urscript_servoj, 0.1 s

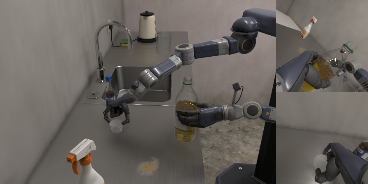R joints 26 82 -86 34 53 -47 86, 797 -319 37, 42 28 -86, 58 -82 1, 35, tips 18 13 113, 16 80 114, 6 45 63, -10 43 56, -22 42 50. L joints 28 61 -80 86 27 -17 117, 603 -90 139, 13 -98 -17, -99 -14 0, 74, tips 16 -4 124, 22 -93 125, 4 -93 125, -12 -92 122, -27 -89 109. Torso joints 557. Camera 1326 552 729, -53 -70 -47, -79 62 -4
servoj([0.4453, 1.4397, -1.5034, 0.5921, 0.9208, -0.8191, 1.5080]) # right
rq_move(162) # right
set_thumb([0.018, 0.013, 0.113]) # right
set_index([0.016, 0.080, 0.114]) # right
set_middle([0.006, 0.045, 0.063]) # right
set_ring([-0.010, 0.043, 0.056]) # right
set_little([-0.022, 0.042, 0.050]) # right
servoj([0.4872, 1.0610, -1.4039, 1.5028, 0.4703, -0.2953, 2.0398]) # left
rq_move(59) # left
set_thumb([0.016, -0.004, 0.124]) # left
set_index([0.022, -0.093, 0.125]) # left
set_middle([0.004, -0.093, 0.125]) # left
set_ring([-0.012, -0.092, 0.122]) # left
set_little([-0.027, -0.089, 0.109]) # left
set_torso([0.557])

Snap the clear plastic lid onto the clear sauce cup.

servoj([0.4279, 1.4204, -1.5035, 0.5577, 0.9234, -0.8035, 1.4967]) # right
rq_move(202) # right
set_thumb([0.016, 0.020, 0.113]) # right
set_index([0.016, 0.074, 0.113]) # right
servoj([0.4813, 1.0710, -1.4091, 1.4925, 0.4847, -0.2958, 2.0437]) # left
rq_move(99) # left
set_thumb([0.018, -0.047, 0.117]) # left
set_index([0.020, -0.066, 0.124]) # left
set_middle([0.004, -0.079, 0.124]) # left
set_ring([-0.012, -0.086, 0.122]) # left
set_little([-0.027, -0.088, 0.110]) # left
